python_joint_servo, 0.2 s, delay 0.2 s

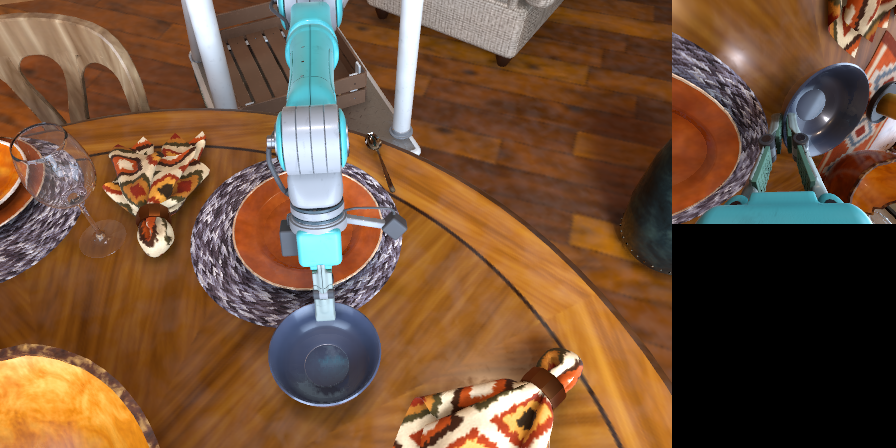R joints 19 46 60 0 -81 -90, 1093 -269 71, 39 -13 -91, 86 -29 41, 4. Camera 1417 -358 710, -56 19 -81, 36 93 -3
arm.servo_j([0.328, 0.800, 1.040, 0.003, -1.413, -1.571])
arm.gripper.move(0.004)

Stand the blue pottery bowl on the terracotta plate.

arm.servo_j([0.337, 0.638, 1.413, 0.002, -1.623, -1.568])
arm.gripper.move(0.000)
